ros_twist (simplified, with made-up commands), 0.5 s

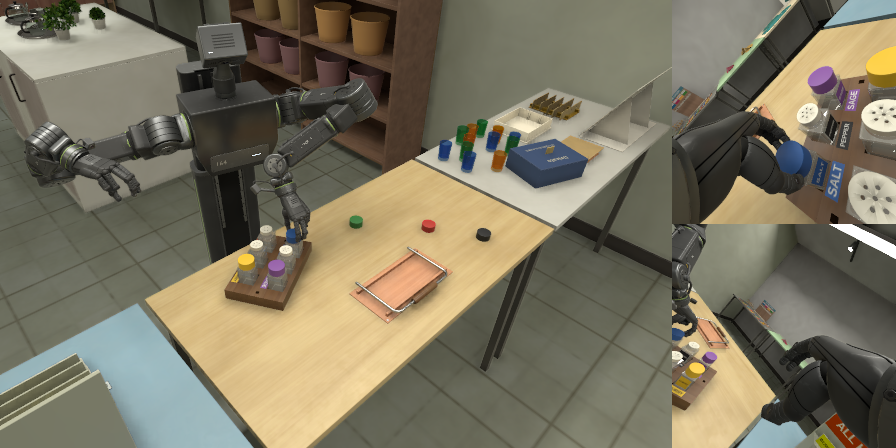R 400 -365 353, 39 32 -87, 67 55 50, 55, tips 12 6 104, 20 73 105, 5 73 105, -8 34 55, -18 33 50. L 434 36 109, 0 0 -100, -99 -15 0, 42, tips 13 -13 105, 20 -67 105, 5 -66 105, -9 -34 55, -18 -33 50. Base. Camera 1409 -392 970, -68 40 -61, 49 87 2

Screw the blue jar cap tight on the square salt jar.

right_twist: {linear: {x: 0.000, y: 0.001, z: 0.000}, angular: {x: 0.00, y: 0.00, z: 0.00}}
right_gripper: {position: 0.054}
right_thumb: {thumb_x: 0.000, thumb_y: 0.000, thumb_z: 0.000}
right_index: {index_x: 0.000, index_y: 0.000, index_z: 0.000}
right_middle: {middle_x: 0.000, middle_y: 0.000, middle_z: 0.000}
right_ring: {ring_x: 0.000, ring_y: 0.000, ring_z: 0.000}
right_little: {little_x: 0.000, little_y: 0.000, little_z: 0.000}
left_twist: {linear: {x: 0.001, y: 0.000, z: -0.001}, angular: {x: 0.00, y: 0.00, z: -0.25}}
left_gripper: {position: 0.021}
left_thumb: {thumb_x: 0.009, thumb_y: -0.077, thumb_z: -0.033}
left_index: {index_x: -0.003, index_y: 0.039, index_z: -0.010}
left_middle: {middle_x: -0.001, middle_y: 0.039, middle_z: -0.014}
left_ring: {ring_x: 0.000, ring_y: 0.000, ring_z: -0.003}
left_little: {little_x: 0.001, little_y: 0.001, little_z: -0.003}
cmd_vel: {linear: {x: 0.000, y: 0.000}, angular: {z: 0.000}}
